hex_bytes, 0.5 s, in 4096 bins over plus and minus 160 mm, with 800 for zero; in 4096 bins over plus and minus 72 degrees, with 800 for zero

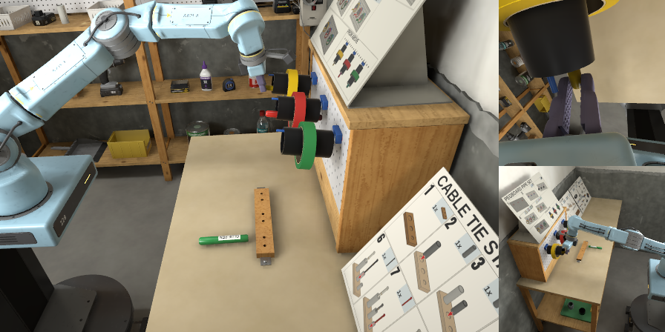R 16 400 947, 21 95 24, -2 25 -97, 12. Camera 643, -3 57 82, 100 5 0

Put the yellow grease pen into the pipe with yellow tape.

88B80885F800800800FFF
